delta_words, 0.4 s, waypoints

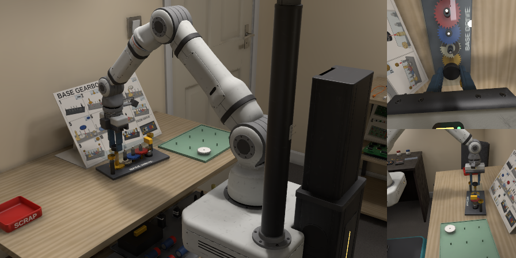R -281 651 1456, 0 100 -1, 69 -1 -72, 33. Base. Camera 1511, 0 37 93, 100 0 0

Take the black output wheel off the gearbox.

R left 2 up 15 near 2 close 33 B500500500
